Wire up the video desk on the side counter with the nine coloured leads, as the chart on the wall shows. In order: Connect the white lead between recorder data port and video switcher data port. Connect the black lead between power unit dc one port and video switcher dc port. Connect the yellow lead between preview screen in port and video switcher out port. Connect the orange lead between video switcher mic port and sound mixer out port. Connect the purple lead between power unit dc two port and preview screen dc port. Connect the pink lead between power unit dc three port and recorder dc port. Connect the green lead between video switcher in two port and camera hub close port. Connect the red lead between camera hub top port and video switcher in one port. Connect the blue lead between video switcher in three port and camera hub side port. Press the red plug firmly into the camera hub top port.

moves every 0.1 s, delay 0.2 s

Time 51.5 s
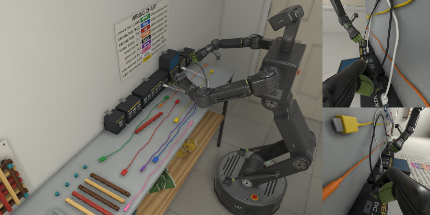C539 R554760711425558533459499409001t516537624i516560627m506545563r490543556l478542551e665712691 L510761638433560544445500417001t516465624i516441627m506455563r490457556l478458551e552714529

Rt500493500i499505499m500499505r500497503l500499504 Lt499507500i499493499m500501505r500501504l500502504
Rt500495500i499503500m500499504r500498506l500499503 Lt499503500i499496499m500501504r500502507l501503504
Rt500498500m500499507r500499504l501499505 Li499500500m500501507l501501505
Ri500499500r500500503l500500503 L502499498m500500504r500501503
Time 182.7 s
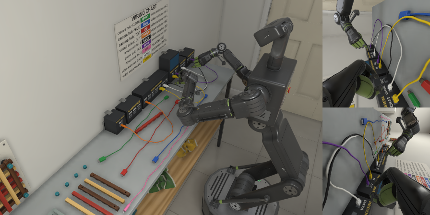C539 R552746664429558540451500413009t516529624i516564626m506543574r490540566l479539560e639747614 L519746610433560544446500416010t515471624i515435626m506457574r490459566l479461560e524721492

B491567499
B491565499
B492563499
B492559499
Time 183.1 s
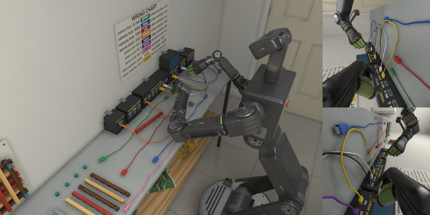C539 R542746640429558540450500413009t516529624i516564626m506543574r490540566l479539560e630747594 L509746585433560544446501416010t515471624i515435626m506457574r490459566l479461560e515721471

B493554499
B494549499
B494543499
B495535499
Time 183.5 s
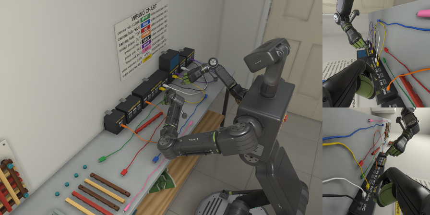C539 R530746613429558541450500413009t516529624i516564626m506543574r490540566l479539560e618747564 L497746559433560544445501416010t515471624i515435626m506457574r490459566l479461560e502721443

B496528500
B498520500
B499512500
hold
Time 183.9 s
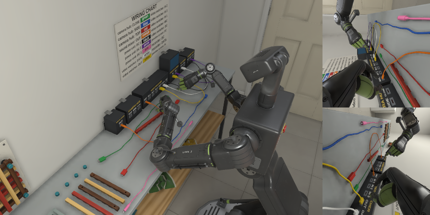C539 R524746599429558541450500413009t516529624i516564626m506543574r490540566l479539560e613747552 L491746545433560544445501416010t515471624i515435626m506457574r490459566l479461560e497721431

hold
hold
hold
hold
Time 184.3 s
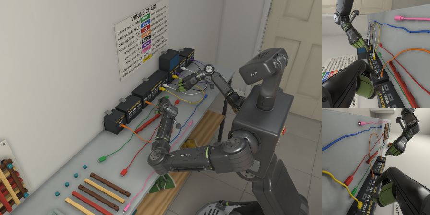C539 R524746598429558541450500413009t516529624i516564626m506543574r490540566l479539560e612747551 L491746544433560544445500416010t515471624i515435626m506457574r490459566l479461560e496721430

hold
hold
hold
L500499498
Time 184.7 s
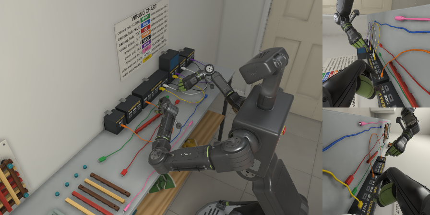C539 R524746598429558541450500413009t516529624i516564626m506543574r490540566l479539560e612747551 L491746544433560544445500416010t515471624i515435626m506457574r490459566l479461560e496721430

R501499496500502500500 L499499492500497500500
R502499491499505500500 L497499484501494499500
R503499486498509499500 L495500473501490498500
R503499482498513499500 L493500463501486497500
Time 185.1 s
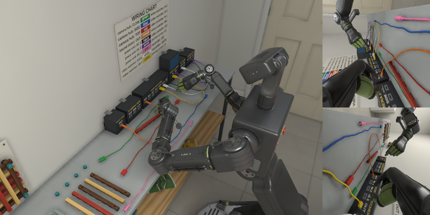C539 R524746597430558542448499415009t516529624i516564626m506543574r490540566l479539560e613748550 L490746542432560542448501415010t515471624i515435626m506457574r490459566l479461560e496722427

R503500479497515499500 L491500457501484497500
R504500479497515499500 L490501456501483497500
R504500479497515499500 L490501456500482497500
R503501479497515499500e498514474 L490501456500482497500
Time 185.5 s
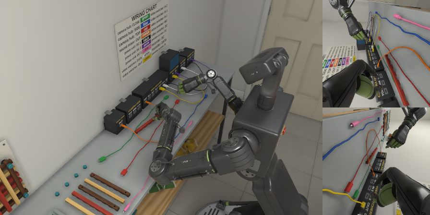C539 R526746591439561551434497425009t516529624i516564626m506543574r490540566l479539560e616753544 L487746528428562531464504407010t515471624i515435626m506456574r490459566l479461560e497727419

R503501480497515500500 L490501456501482497500
R503500480497516499500 L490501455501482497500
R504500479497516499500 L490501455500483497500
R504500480497515499500e497507479 L489501456500483497500e502500476
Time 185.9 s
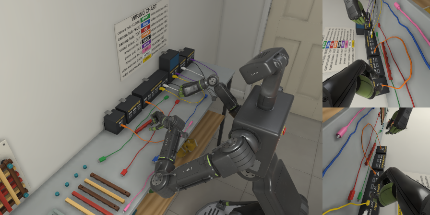C539 R528747582455564562417494445009t516529624i516564626m506543574r490540566l479539560e615760530 L482747506425566510493506400010t515471624i515435626m506456574r490459566l479461560e499732404

R504500480497515499500e500505485 L489501456500482497500
R504501481497516499500e500504488 L490501456500482497500
R504501481497516499500e498503489 L490501456500482497500
R504501481497515499500e497502489 L489501456500482498500
